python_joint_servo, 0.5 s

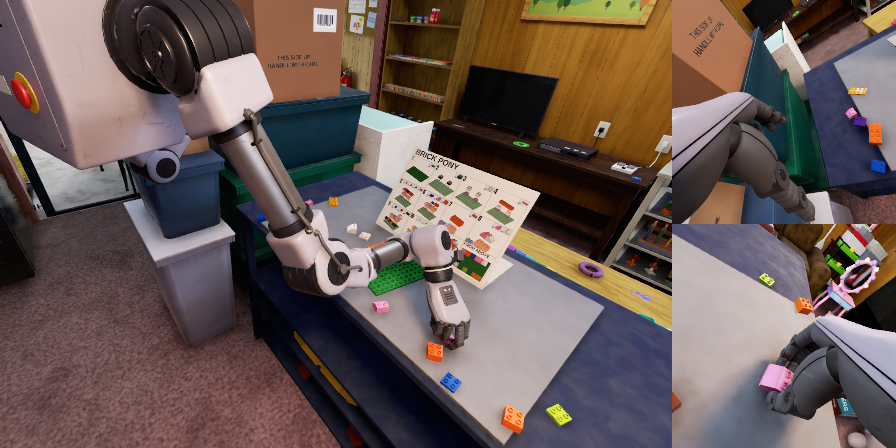R joints 8 22 67 -11 -95 120, 354 -553 28, 0 0 -100, -58 -81 0, 31, tips 15 23 124, 22 68 125, 5 69 125, -11 40 66, -27 38 59. L joints 20 1 131 2 -114 1, 470 275 352, 0 0 -100, -100 0 0, 96, tips 15 12 123, 26 -105 124, 5 -106 125, -16 -106 122, -40 -102 103. Torso joints 700. Base. Camera -233 -596 642, 72 45 -53, 56 -83 5
right.servo_j([0.139, 0.378, 1.166, -0.186, -1.650, 2.093])
right.gripper.move(0.031)
right.move_thumb(0.015, 0.023, 0.124)
right.move_index(0.022, 0.068, 0.125)
right.move_middle(0.005, 0.069, 0.125)
right.move_ring(-0.011, 0.040, 0.066)
right.move_little(-0.027, 0.038, 0.059)
left.servo_j([0.357, 0.026, 2.280, 0.027, -1.991, 0.019])
left.gripper.move(0.096)
left.move_thumb(0.015, 0.012, 0.123)
left.move_index(0.026, -0.105, 0.124)
left.move_middle(0.005, -0.106, 0.125)
left.move_ring(-0.016, -0.106, 0.122)
left.move_little(-0.040, -0.102, 0.103)
torso.move(0.700)
base.move(0.000, 0.000, 0.000)

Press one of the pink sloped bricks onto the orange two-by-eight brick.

right.gripper.move(0.011)
right.move_thumb(0.018, 0.055, 0.114)
right.move_index(0.021, 0.051, 0.121)
right.move_middle(0.005, 0.052, 0.120)
right.move_ring(-0.011, 0.040, 0.063)
right.move_little(-0.027, 0.038, 0.057)
